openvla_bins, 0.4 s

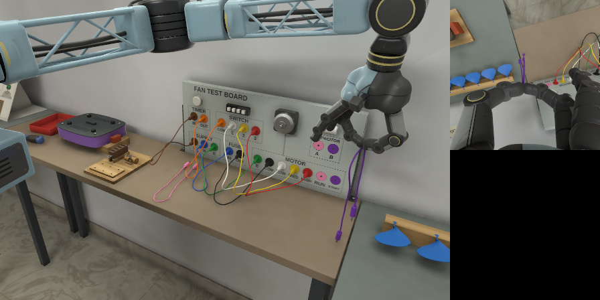R 293 -11 685, 4 80 60, -69 -41 60, 0, tips 0 -13 158, 30 94 176, 0 5 162, -30 94 176. Camera 601, 2 -89 -45

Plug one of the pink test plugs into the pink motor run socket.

128 127 128 128 127 127 0 128 123 132 128 124 130 128 136 137 128 125 129
